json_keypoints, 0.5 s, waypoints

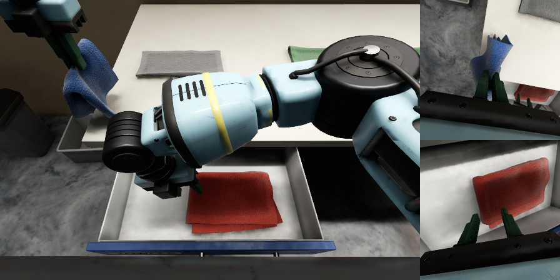R 375 51 762, 0 -33 -95, 1 -95 33, 43. L 576 280 955, 0 0 -100, -1 -100 0, 9. Base. Head 0 56. Camera 213 0 1206, 56 0 -83, 0 -100 0
{"right": {"points": [375.1, 90.4, 875.7, 374.3, 81.1, 752.0, 374.8, 21.4, 772.5]}, "left": {"points": [575.3, 280.3, 1075.3, 575.4, 265.7, 955.3, 575.7, 294.7, 955.3]}, "base": [0.0, 0.0, 0.000], "head": [0.001, 0.976]}

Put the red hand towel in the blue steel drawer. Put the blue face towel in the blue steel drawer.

{"right": {"points": [380.8, -8.2, 976.7, 379.8, 11.1, 853.6, 380.4, -55.6, 861.5]}, "left": {"points": [575.3, 280.0, 1075.5, 575.4, 267.1, 955.5, 575.7, 292.8, 955.5]}, "base": [0.0, -0.2, 0.000], "head": [0.003, 0.977]}
